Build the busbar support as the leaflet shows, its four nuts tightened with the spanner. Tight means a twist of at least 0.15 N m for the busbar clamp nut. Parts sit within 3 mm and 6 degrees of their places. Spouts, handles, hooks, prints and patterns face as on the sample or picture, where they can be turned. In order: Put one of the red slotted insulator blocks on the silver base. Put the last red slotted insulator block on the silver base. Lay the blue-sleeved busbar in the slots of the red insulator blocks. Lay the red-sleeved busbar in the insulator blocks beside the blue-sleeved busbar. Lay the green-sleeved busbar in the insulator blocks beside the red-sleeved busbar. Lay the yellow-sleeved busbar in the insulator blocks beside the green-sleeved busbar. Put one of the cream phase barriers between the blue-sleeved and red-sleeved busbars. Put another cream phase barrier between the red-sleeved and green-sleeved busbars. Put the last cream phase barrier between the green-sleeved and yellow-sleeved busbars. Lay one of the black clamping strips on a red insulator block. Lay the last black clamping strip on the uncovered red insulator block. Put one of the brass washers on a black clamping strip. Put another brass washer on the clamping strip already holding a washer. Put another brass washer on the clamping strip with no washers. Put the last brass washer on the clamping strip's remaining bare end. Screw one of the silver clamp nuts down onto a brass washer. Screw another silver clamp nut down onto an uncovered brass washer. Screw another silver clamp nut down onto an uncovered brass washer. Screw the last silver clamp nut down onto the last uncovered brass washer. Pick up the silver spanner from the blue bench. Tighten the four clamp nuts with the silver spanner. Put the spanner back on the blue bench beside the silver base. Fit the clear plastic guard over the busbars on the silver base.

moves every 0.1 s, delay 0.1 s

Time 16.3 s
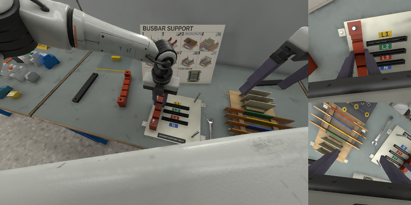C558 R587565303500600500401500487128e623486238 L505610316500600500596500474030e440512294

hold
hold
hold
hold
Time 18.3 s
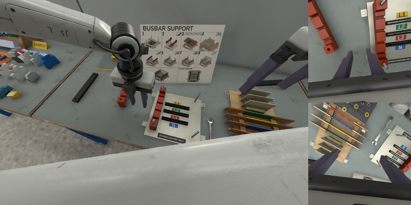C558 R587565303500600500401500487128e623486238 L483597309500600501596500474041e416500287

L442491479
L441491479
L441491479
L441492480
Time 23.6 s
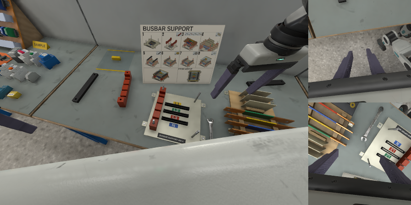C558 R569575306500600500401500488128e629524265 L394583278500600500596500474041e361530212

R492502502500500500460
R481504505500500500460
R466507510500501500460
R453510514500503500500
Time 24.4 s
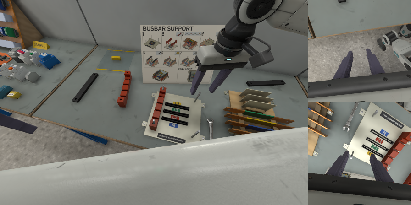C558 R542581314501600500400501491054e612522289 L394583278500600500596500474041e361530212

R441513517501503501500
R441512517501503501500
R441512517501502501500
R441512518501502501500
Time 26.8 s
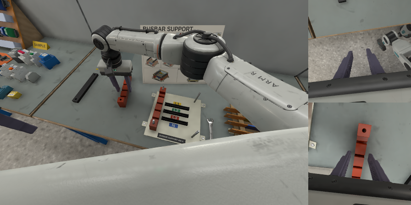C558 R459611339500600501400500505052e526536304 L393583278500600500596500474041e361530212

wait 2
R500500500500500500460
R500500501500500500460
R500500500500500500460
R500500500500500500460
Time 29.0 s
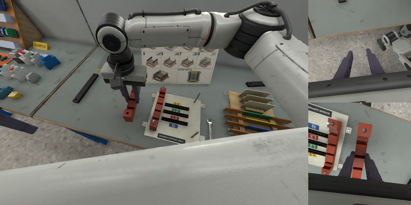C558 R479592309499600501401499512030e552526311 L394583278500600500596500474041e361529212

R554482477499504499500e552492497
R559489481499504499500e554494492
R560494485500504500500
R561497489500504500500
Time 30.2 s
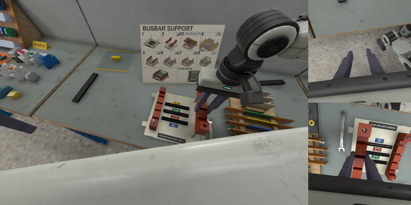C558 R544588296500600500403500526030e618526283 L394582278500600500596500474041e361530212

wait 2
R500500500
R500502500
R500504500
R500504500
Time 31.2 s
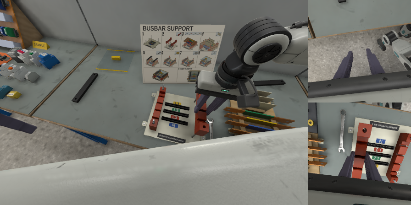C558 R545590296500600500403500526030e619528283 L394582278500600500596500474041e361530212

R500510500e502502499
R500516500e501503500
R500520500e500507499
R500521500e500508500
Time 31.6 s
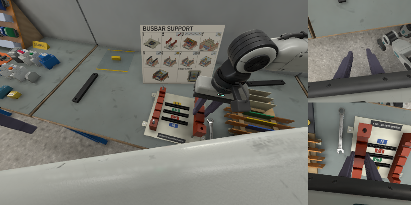C558 R545596296500600500403500526030e619529282 L394583278500600500596500474041e361530212

R500521500
R500521500
R500519500
R500514500
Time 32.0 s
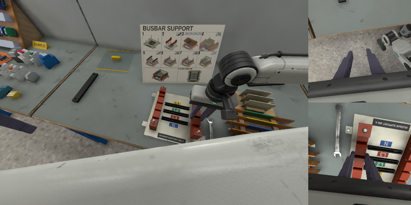C558 R545606296500600500403500526030e619533282 L394582278500600500596500474041e361530212

R500510500500501500511
hold
R500501499500500500500
hold
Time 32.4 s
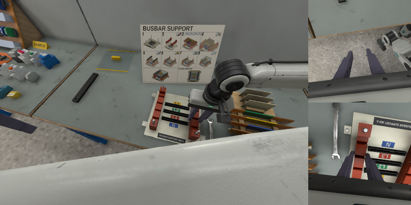C558 R545610296500600500404500526041e619535283 L394582278500600500596500474041e361530212

R500500500
hold
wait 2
R500492500
R501484500500499500500
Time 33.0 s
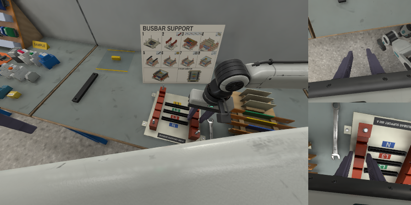C558 R545610296500600500403500526041e619535283 L394582278500600500596500474041e361530212

R508479500500495500500
R519477500500489500477
R537486499500477500500
R552498498500467499500
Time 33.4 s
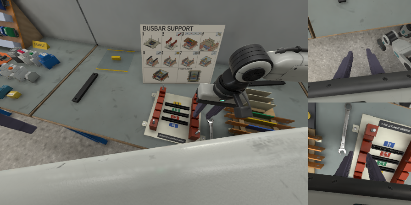C558 R551601296499600501401499513041e622532278 L394582278500600500596500474041e361530212

R558503496500463499500
R559503495500463499500
R559503493500463499500
R559503491500462499500
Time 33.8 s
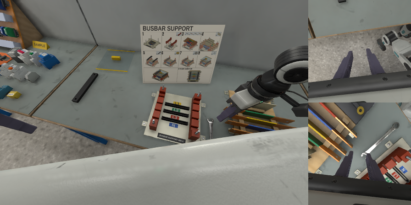C558 R576602294499600500409499459029e634530250 L394582278500600500596500474041e361530212

R558502488500462499500e502496442
R557502486500462499500e497497448
R554503485500464499500e495498453
R548503486501467499500
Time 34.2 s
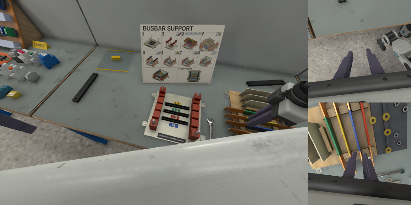C558 R602603288499600500445499416018e635528223 L394582278500600500596500474041e361530212

R534504490501476499500
R519505494500486499500
R508504497
R503501499500498499500
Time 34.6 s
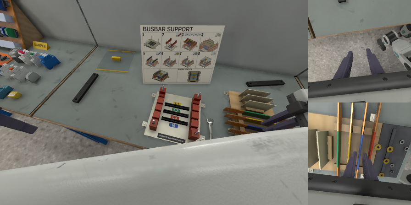C558 R615605284499600500473500404018e633527211 L394583278500600500596500474041e361530212

hold
hold
R499507501
R499514502
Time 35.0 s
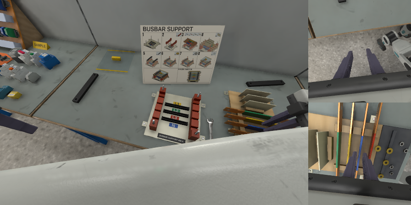C558 R615606284500600501474500403018e633527211 L394583278500600500596500474041e361530212

R499515501
R500514501
R500508500
R500502500
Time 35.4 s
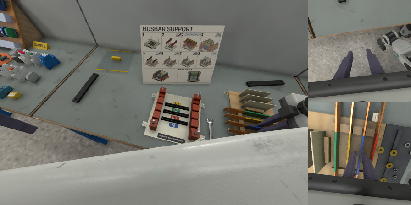C558 R615612284500600500474500403018e633526213 L394583278500600500596500474041e361530212

hold
R500500500500500500482
hold
hold
hold
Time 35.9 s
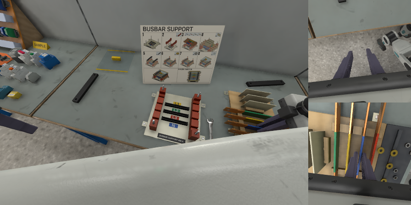C558 R615612284500600500474500403005e633526213 L394583278500600500596500474041e361530212

hold
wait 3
R500492501
R499482501e499504495
R493469503e499504497
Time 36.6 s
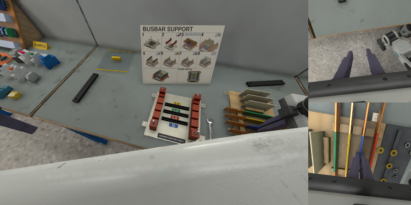C558 R615611284500600500474500403005e633526213 L393583278500600500596500474041e361530212

R482463506e501503507
R464472511e505503525
R449488515e507503542
R442496515e506503551
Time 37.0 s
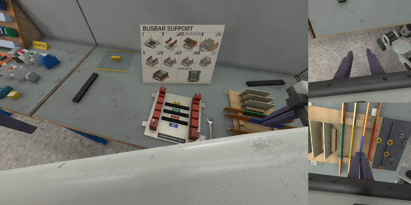C558 R606598287500600500474500404005e634527217 L393582278500600500596500474041e361530212

R440498513
R440498511
R440498509
R440497506
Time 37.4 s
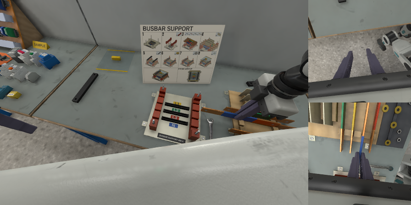C558 R580597293501600500474500404005e635529242 L393583278500600500596500474041e361530212

R439497504
R439497501e467501568
R439498498e461499564
R439497495e452499560
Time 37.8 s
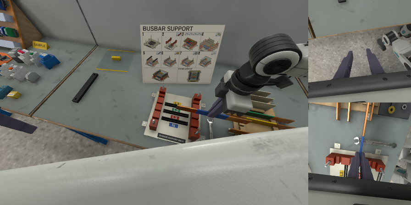C558 R553596295501600500474500403005e625530273 L393583278500600500596500474041e361530212

R441498493e447501553
R446502491e446502543
R453507491
R472512495
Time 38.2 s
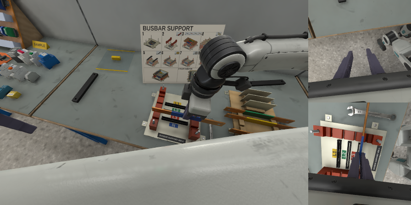C558 R528596292501600500474501403005e602530298 L394582278500600500596500474041e361530212

R491515499
R500509500
R501502500
hold
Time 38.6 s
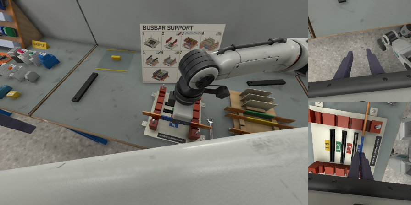C558 R520601291500600500474500403005e595533302 L393582278500600500596500474041e361530212

hold
hold
R501500500
R501501500
R501502500
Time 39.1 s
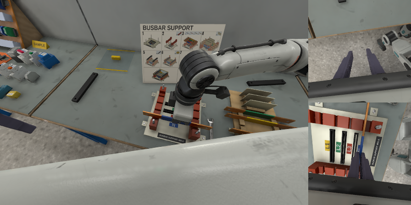C558 R521602291500600500474500403005e595534302 L394582278500600500596500474041e361530212

R500503500
R500504500
R500504499
R500505500
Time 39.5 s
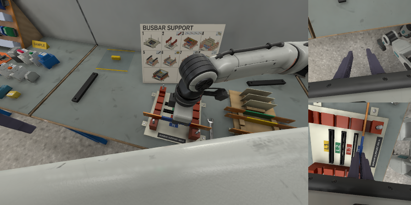C558 R521604291500600500474500403005e595535302 L394582278500600500596500474041e361530212

R500505500
R500504500500500500511
hold
hold
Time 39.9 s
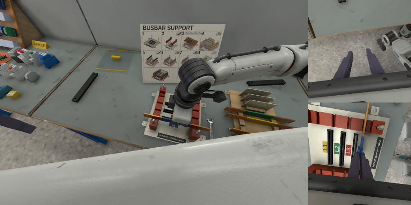C558 R521606291500600500474500403005e596536302 L394582278500600500596500474041e361530212

hold
hold
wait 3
R500493500
R501485500
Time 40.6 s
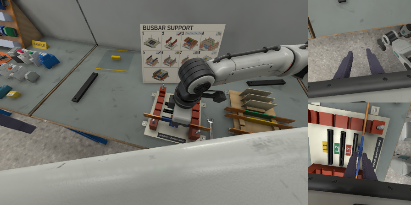C558 R521606291500600500474500403016e595536302 L394582278500600500596500474041e361530212

R507478501
R517475504500500500503
R535484508
R551495511
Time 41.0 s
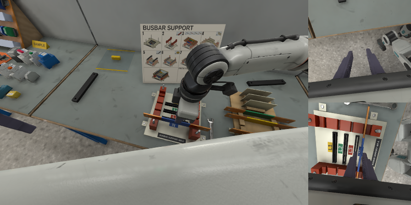C558 R525597292499600501474501403016e600531300 L394582278500600500596500474041e361530212

R558500509e553494450
R559501505
R559502501
R559504496
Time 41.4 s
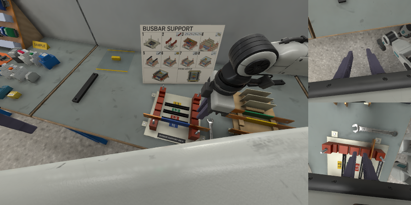C558 R549597296499600500474500403019e622530278 L394583278500600500596500474041e361530212

R559504493
R558505489
R557505485
R556504482
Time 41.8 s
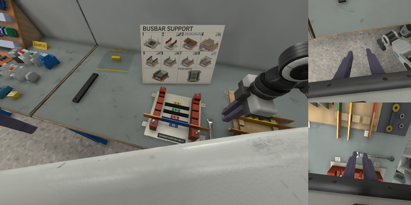C558 R575599292499600501474500403019e635529246 L394583278500600500596500474041e361530212

R555504479e497497434
R554505477e491498439
R550505476e487496447
R544505477e486496457
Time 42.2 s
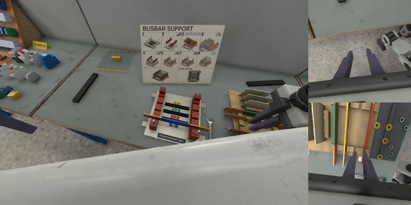C558 R599601283499600501474500403019e634527216 L394583278500600500596500474041e361530212

R529508484
R514511493
R505508498
hold
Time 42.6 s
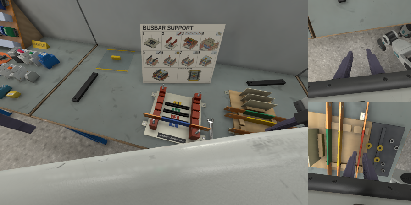C558 R612603276499600501474500403019e629525203 L393582278500600500596500474041e361530212

hold
hold
R504502499
R508505498
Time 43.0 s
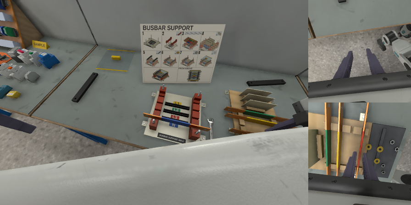C558 R613604276500600501474500403019e629524203 L394582278500600500596500474041e361530212

R507510498
R504514499
R502513500
R500510500
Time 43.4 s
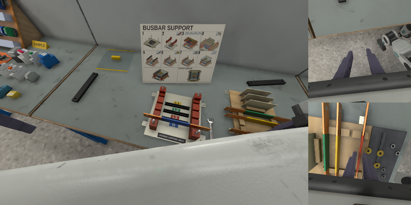C558 R615608275499600500474500403019e629524202 L394582278500600500596500474041e361530212

R499505500
hold
R500500500
R500500500500500500481
hold
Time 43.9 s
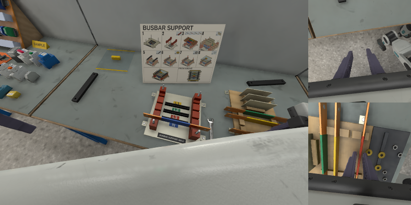C558 R615611275500600501474500403019e630524203 L394582278500600500596500474041e361530212

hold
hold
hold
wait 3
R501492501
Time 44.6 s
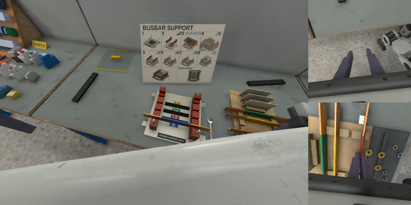C558 R615611275500600500474500403005e630524203 L394582278500600500596500474041e361530212

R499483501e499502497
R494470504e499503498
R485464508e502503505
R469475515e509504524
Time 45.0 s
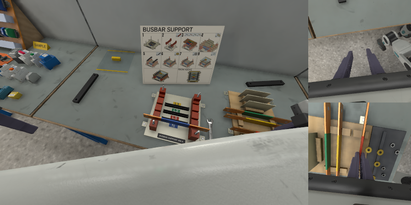C558 R614605276499600501474501403005e629526203 L393583278500600500596500474041e361530212

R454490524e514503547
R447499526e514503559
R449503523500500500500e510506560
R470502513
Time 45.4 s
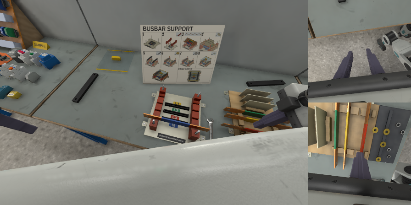C558 R596598285500600500474500403000e635526220 L394583278500600500596500474041e361530212

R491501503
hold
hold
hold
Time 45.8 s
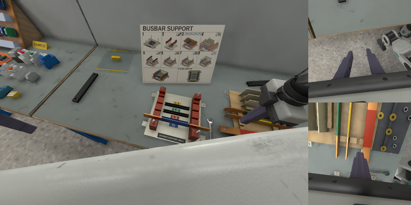C558 R589598288500600500474501404000e636528230 L393582278500600500596500474041e361530212

R505502497500500500540
R513506494500499500540
R524511488500499500540
R533515484500498500540
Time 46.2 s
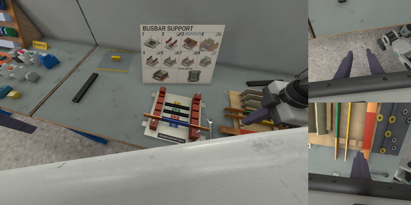C558 R591600287500600500474500403000e636527226 L394582278500600500596500474041e361530212

R537517482500498500540
R535516482500498500526e491495465
R527512486e492499477
R516507492
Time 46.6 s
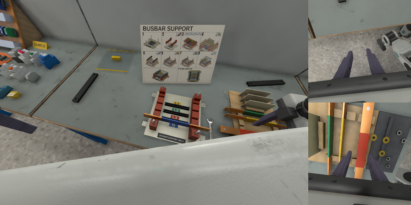C558 R606607279500600500477500403049e632525210 L394583278500600500596500474041e361530212

R507503497
hold
hold
R500500500
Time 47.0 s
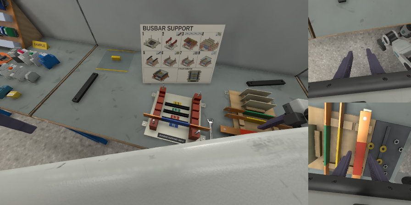C558 R611609277500600500477500403049e631524206 L394582278500600500596500474041e361530212

hold
R500504500500499500500
R500508500
R501509500500499500500
R500509500500499500500
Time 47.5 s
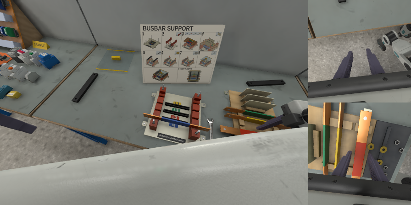C558 R611610277500600500478500402049e631524207 L394582278500600500596500474041e361530212

R500506500
hold
hold
R500499500500500500460
R500499500500500500460
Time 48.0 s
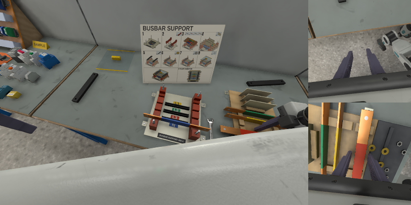C558 R611613277500600500479500402049e631523208 L394582278500600500596500474041e361530212

R500500500500500500460
hold
hold
R500500500500500500468
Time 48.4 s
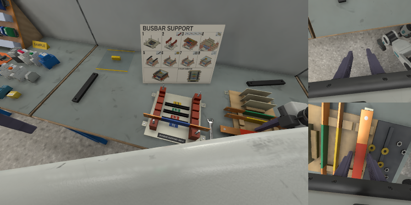C558 R611613277500600500479500402032e631523208 L394582278500600500596500474041e361530212

hold
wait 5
R500491500 L507497503500499498481
R500481500 L517494507501498495500
R499468501e497502493 L529490513501496492500
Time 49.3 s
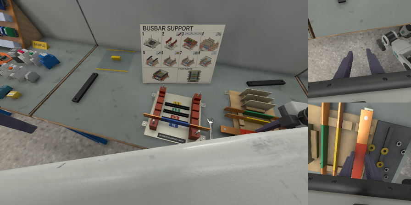C558 R611611277500600500479500402030e631523207 L395582279501600500597499474041e361529213

R499457500e497505491 L540487517501494489500
R499453500 L546484520501494487500e501479522
R496453501500501501500 L548484521501494486500
R485455504499504503500 L549484521500493485500
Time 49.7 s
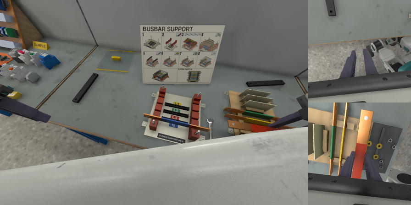C558 R611595277500600500479500402030e630525204 L411577286515599502597485481022e361520221

R472458507499508505500 L549482521501493485500
R459471509498512508500 L549482521500493486500
R449484511497515510500 L549481521500494486500e508482523
R444492513496515510500 L549482522500494485500e509484522
